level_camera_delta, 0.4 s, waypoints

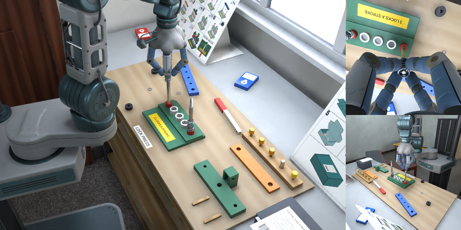R -25 652 957, 0 100 -1, 5 1 100, 15, tips 0 -17 156, 18 0 157, 0 17 157, -16 0 157. Base. Camera 826, -1 66 75, 100 2 0

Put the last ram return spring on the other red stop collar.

R500546500500500500485t500508497i486499492m500487494r514499493 B500500500
